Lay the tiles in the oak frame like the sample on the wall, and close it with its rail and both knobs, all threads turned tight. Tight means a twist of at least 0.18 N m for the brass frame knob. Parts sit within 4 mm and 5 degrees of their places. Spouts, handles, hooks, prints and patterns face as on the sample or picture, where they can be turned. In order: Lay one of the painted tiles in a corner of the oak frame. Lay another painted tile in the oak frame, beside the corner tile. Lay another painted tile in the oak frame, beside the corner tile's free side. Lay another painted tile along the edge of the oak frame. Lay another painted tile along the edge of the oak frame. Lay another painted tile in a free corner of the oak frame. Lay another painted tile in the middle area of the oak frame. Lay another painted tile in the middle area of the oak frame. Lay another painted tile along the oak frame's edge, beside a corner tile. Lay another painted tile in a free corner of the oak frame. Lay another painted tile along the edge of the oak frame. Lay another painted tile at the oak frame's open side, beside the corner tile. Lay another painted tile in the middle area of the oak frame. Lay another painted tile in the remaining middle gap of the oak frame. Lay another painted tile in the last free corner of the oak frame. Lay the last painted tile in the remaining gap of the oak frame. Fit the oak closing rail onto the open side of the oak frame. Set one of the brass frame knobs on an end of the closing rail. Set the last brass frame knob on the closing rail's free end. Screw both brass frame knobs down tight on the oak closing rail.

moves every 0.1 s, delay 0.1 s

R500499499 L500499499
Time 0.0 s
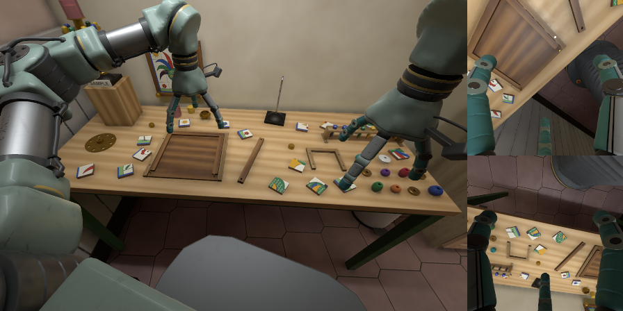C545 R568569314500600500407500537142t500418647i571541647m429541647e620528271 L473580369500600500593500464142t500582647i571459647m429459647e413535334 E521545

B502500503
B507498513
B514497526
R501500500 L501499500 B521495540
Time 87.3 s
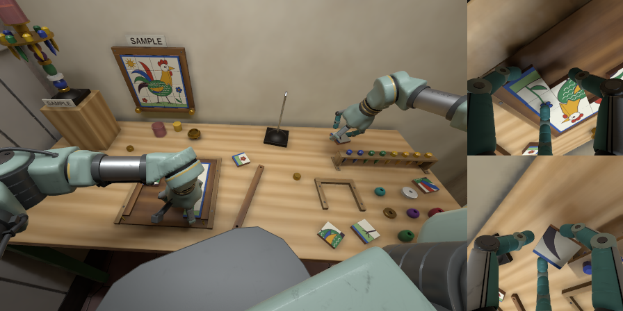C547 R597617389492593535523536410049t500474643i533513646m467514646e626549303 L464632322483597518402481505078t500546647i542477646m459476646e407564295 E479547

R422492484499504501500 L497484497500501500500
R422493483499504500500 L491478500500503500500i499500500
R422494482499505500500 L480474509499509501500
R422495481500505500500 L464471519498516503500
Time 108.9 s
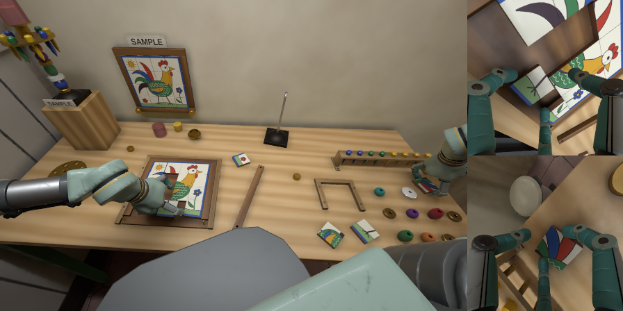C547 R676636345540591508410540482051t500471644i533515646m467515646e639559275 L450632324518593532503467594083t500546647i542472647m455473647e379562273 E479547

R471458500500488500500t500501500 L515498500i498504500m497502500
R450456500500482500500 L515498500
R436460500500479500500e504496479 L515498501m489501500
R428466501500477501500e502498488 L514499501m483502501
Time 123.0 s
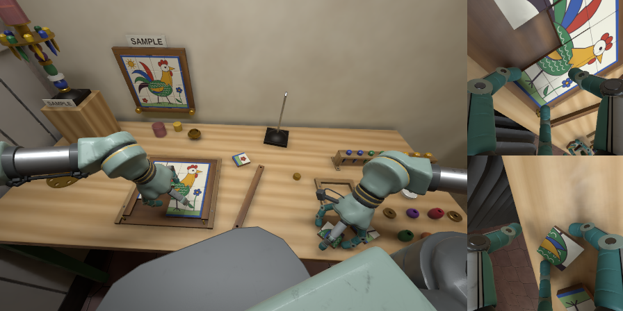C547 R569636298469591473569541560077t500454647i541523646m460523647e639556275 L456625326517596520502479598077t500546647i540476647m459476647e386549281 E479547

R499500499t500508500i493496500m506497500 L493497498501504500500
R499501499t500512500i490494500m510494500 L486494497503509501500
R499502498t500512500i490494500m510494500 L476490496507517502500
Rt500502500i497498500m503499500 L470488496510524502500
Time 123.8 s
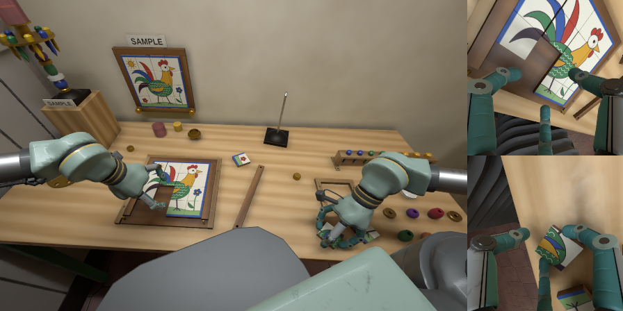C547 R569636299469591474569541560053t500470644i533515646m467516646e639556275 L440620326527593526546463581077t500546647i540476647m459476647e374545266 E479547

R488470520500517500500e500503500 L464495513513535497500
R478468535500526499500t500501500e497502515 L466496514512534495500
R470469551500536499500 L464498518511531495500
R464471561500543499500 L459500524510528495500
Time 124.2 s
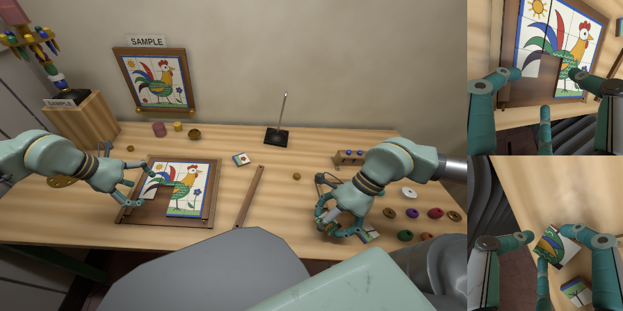C547 R563626309464592482583540540049t500473644i533514646m467514646e638556278 L429619331542587525570451551077t500546647i540476647m459476647e369548259 E479547

R460474563501548499500 L458502530507521496500
R456478559501549500500 L460504533
R454482551501549500500 L467506534502505499500
R453486542500547500500 L475508534
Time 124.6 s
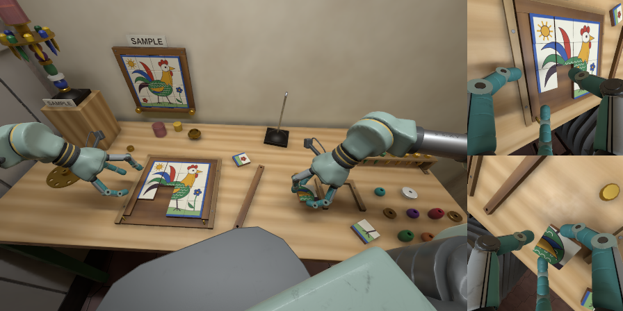C547 R549618330462592504592539490049t500473644i533514646m467514646e632553294 L416620342550584522576446535077t500546647i540476647m459476647e371554262 E479547

R452488535500546500500 L482511533
R450491530500546500500 L488510529
R448492528500547499500 L491509523
R445494525500550499500e429490570 L494505515
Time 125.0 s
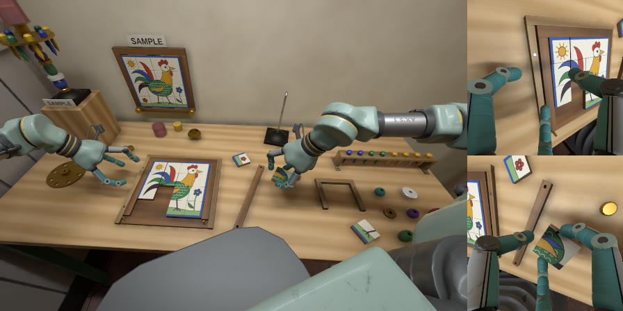C547 R532616343470593523574538444049t500473644i533514646m467514646e618550315 L410624353550584522576445534077t500546647i540476647m459476647e377558271 E479547

R442495523500552500500e415489568
R439496520500555500500e404491563 L498500501
R438498517500556500500
R437499512499556500500
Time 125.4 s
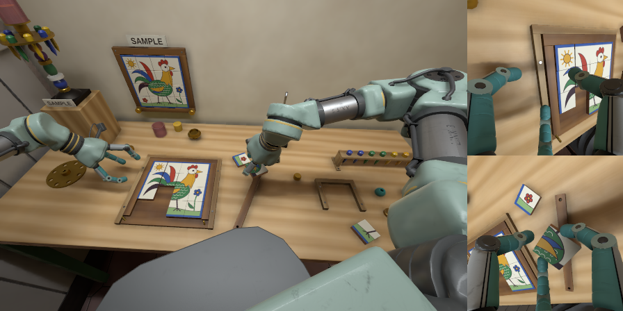C547 R513616351490593535527537411049t500473644i533514646m467514646e588548336 L410626355550584522577446534077t500546647i540476647m459476647e379559272 E479547

R437502509500556500500
R436503504500555500500 L501499499
R435504500500555500500
R434506493499555501500
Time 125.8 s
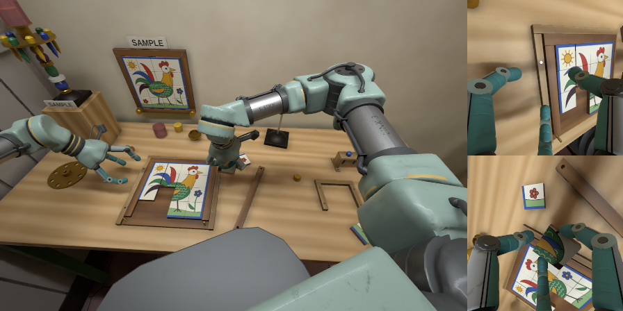C547 R492617354514593534467536413049t500473644i533514646m467514646e553550344 L410627355550584522576445534077t500546647i540476647m459476647e380559272 E479547

R434509486499555501500
R434513476500555501500e409519482
R435518466500554501500e415520475
R438521459501552501500e422521470
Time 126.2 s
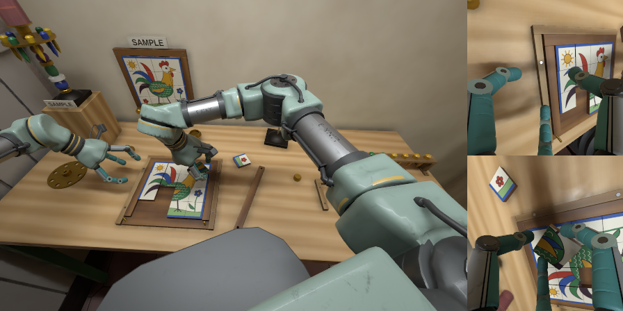C547 R470620347531594518421535451049t500473644i533514646m467514646e522555339 L410625355550584523576445534077t500546647i540476647m459476647e379558272 E479547

R440521455501548501500
R448520457501541501500
R459517464500532501500
R474510476500521501500
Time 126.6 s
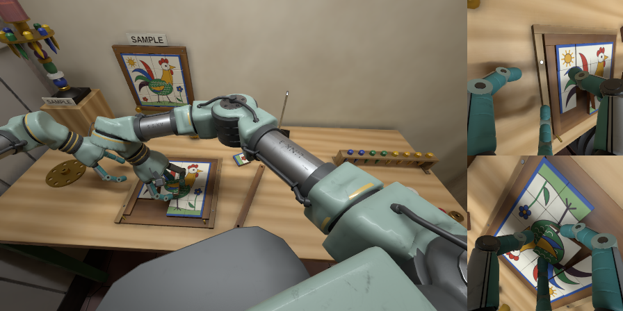C547 R451627332536593501407536496049t500473644i533514646m467514646e501562328 L410624355550584523576445534077t500546647i540476647m459476647e380558272 E479547

R487505488
hold
hold
R501498499500500501500
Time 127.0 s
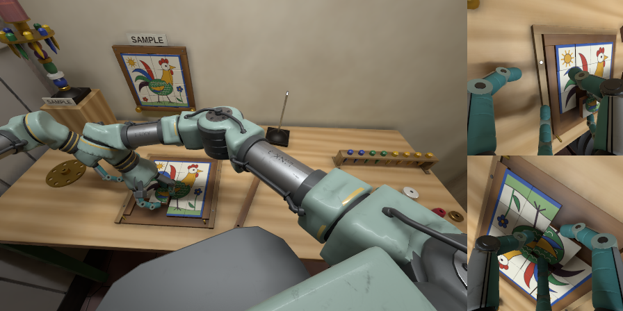C547 R447629329535594498406535505049t500473644i533514646m467514646e497564326 L410624355550584522576445534077t500546647i540476647m459476647e380558272 E479547

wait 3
R502499500
hold
R504499500 L502498499
R504499500 L503498499
hold
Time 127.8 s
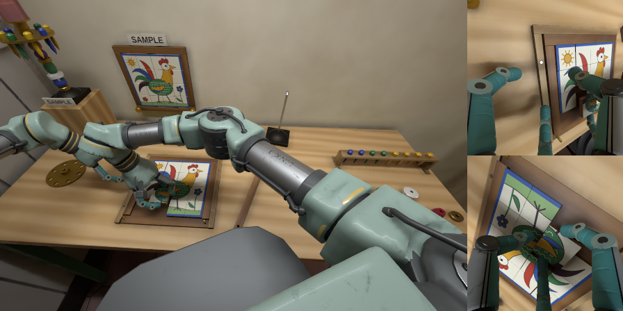C547 R448629329535594498406535505049t500473644i533514646m467514646e498564326 L410624355550584522576445534077t500546647i540476647m459476647e380558272 E479547

hold
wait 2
R501502500501499501500
R501505500501499502500
R501509500
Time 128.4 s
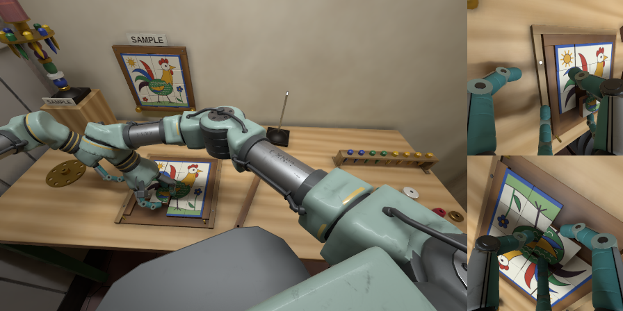C547 R448629329534594498406534505049t500473644i533514646m467514646e498565326 L410624355550584523576445534077t500546647i540476647m459476647e380558272 E479547

R502510500
R502510499
R501508499
R501505499
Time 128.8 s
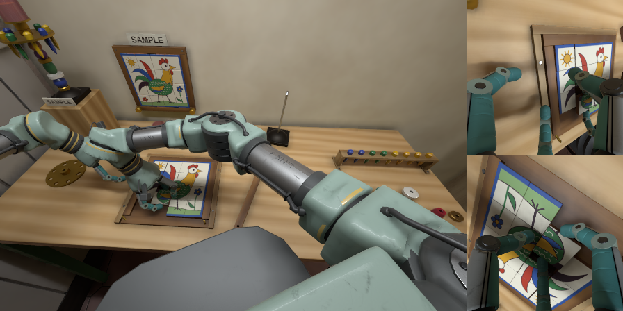C547 R448633329533594499406533505049t500473644i533514646m467514646e498568326 L410624355550584522576445534077t500546647i540476647m459476647e380558272 E479547

R501502499500500501500
R502501499
hold
hold
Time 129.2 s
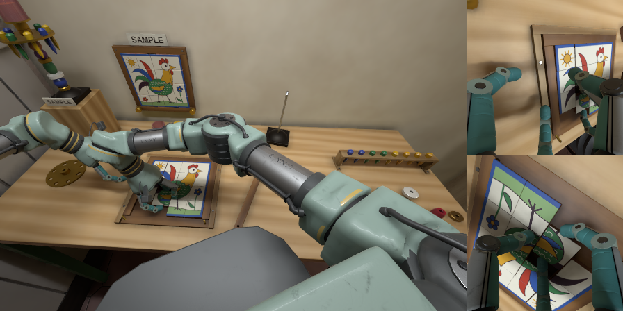C547 R448634329532595499406532504049t500473644i533514645m467513646e499568326 L410624355550584523576445534077t500546647i540476647m459476647e380558272 E479547

R502499499t500498500i489497497m511497497
R502497499t500491502i496502500m504502500
R502495499501500500500t500483503i505507501m495507501
R501492499503500500500t500483502i508508501m492508501
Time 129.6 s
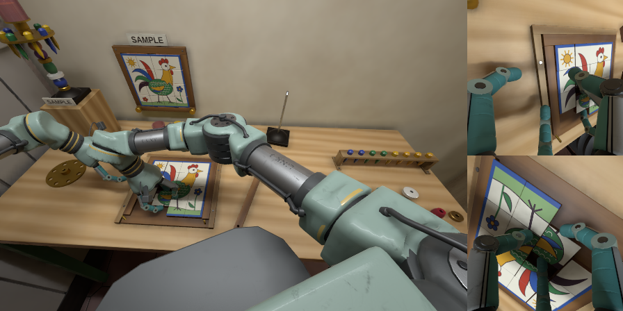C547 R448634329532595499406532505057t500466646i534515646m466515646e499568326 L410624355550584522576445534077t500546647i540476647m459476647e380558272 E479547

R501491498507500500500t500488501i508509501m492509501
R502491497511500499500i505506500m495506500
R503493498512500499500i502503500m499503500
R503495501511500499500i500501500
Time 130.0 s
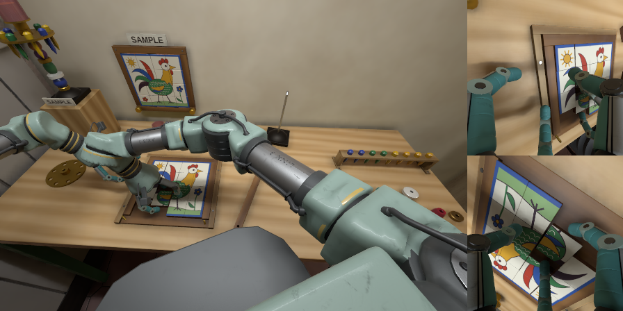C547 R448632329533594509406533508078t500454647i541524647m459524647e498566327 L410624355550584522576445534077t500546647i540476647m459476647e380558272 E479547

R503497508
R503497514
R504498517
R504498516
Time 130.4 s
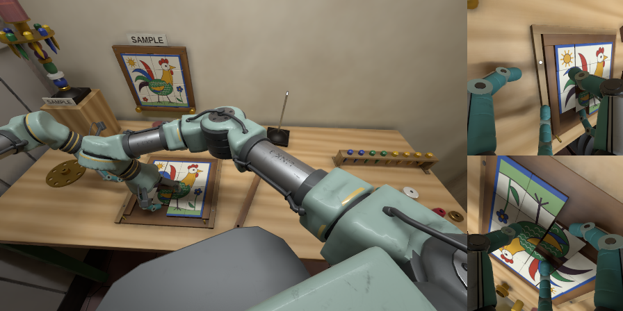C547 R449631333534593514406532510078t500454647i541524647m459524647e499564327 L410624355550584523576445534077t500546647i540476647m459476647e380558272 E479547

R503499512
R502498507 L502497499
L507495500
R501496500 L514492501
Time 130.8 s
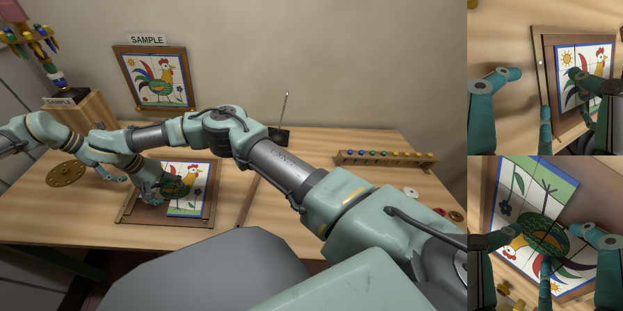C547 R449631337534593514406533510078t500454647i542524647m459524647e499564327 L411624355550584523576445534077t500546647i540476647m459476647e380558272 E479547

R502492498i498499500 L525487503
R503487495 L533482506
R509481494500501500500 L542479508
R519478493500503500500 L548479509
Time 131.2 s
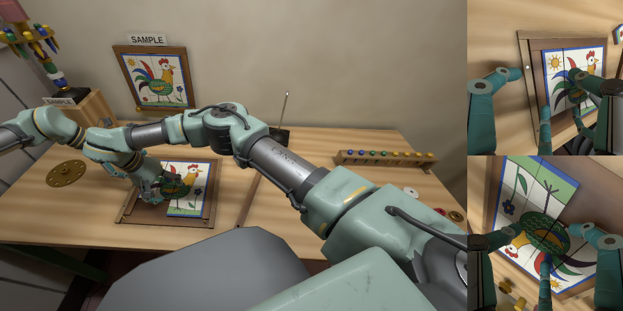C547 R450628336534593514406533510077t500454647i540523647m459524647e500562328 L420619357550584522576446534077t500546647i540476647m459476647e382555275 E479547

R537475491499506500500 L552482509e518487520
R556475488499510500500 L554484509e520489521
R569476485498513500500 L555488509
R576479484498514499500 L556491510
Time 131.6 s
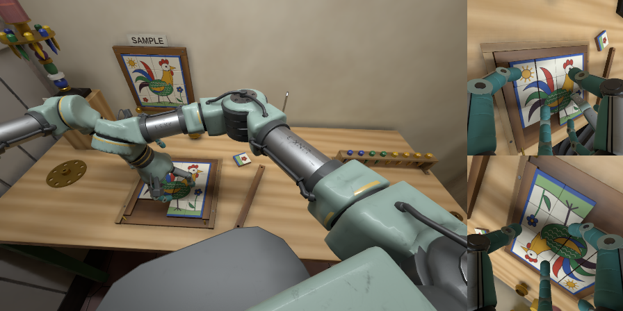C547 R465621332534593510407532518077t500454647i540523647m459524647e514558336 L438615360550584522577446534077t500546647i540476647m459476647e387551281 E479547

R578483483497516499500e568505522 L555494510
R579487483497516499500 L555496510
R579491482496517499500 L555497509
R579493482496518499500 L556498509
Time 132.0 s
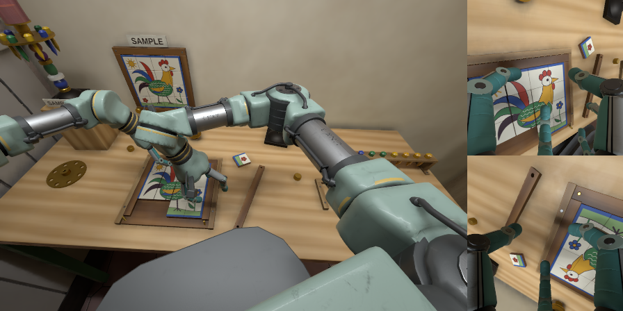C547 R491616326535594501412533534077t500454647i540523647m459524647e538560343 L456614364550584522577446534077t500546647i540476647m459476647e396550288 E479547

R579495482496519499500e577517501 L555499509
R579496482496519499500e579522494 L555501510
R579498482496518499500e582524487 L554503510
R578498482496518499500e583521480 L554504510
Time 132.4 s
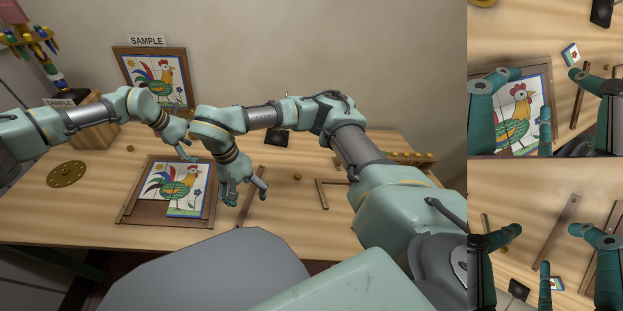C547 R518614320535593489421535551077t500454647i540523647m459524647e565567342 L475614368550584522577446534077t500546647i540476647m459476647e408550296 E479547

R578499483497519499500e585516472 L554507509
R577500482497519500500e587511463 L553510508
R577502483497518500500e588505454 L551515508
R577503482497518500500 L549518508
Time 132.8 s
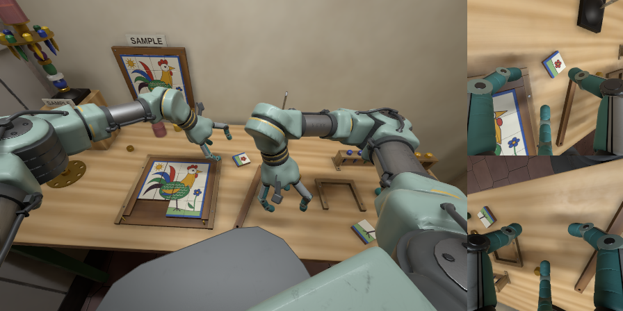C547 R544615314530593478434537565077t500454647i540523647m459524647e595572330 L493618371549584522577446534077t500546647i540476647m459476647e423553302 E479547

R577505483497517500500 L544521507
R573506483497516500500 L538520506
R555506487498512500500 L525514503
R534504491499508500500 L513507501
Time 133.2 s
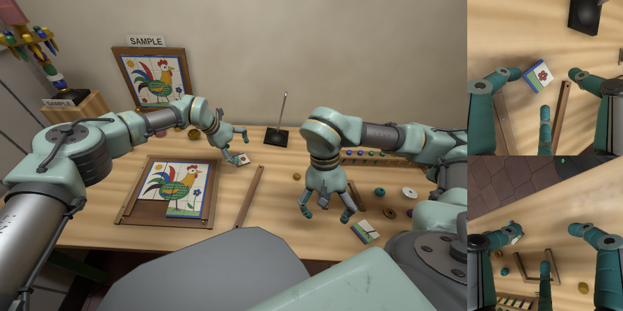C547 R568618308525592469447539575077t500454647i540523647m459524647e621567308 L506625374549584522577446534077t500546647i540476647m459476647e436560304 E479547

R518503495500504500500e517493479 L504502500
R512502497500503500500e511496485 L501501500
R512502497e510497486
R513502496500502500500e510495486 L503500498
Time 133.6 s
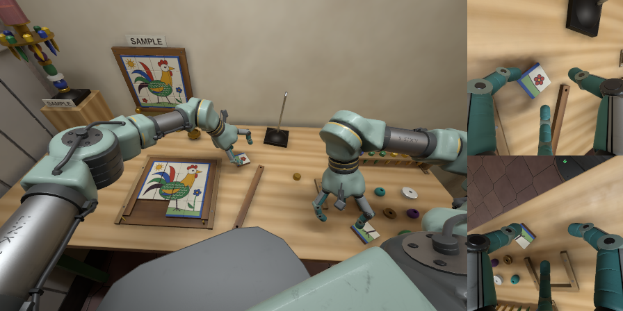C547 R574619307523592468451539578077t500454647i540523647m459524647e627564302 L508626374550584522577446534077t500546647i540476647m459476647e439561305 E479547

R514502495500503500500e509493486 L503500498
R513503495e508494487 L503500498
R513503496500503500500e507495487 L502500499
R512503496499503500500e508495487 L502500499
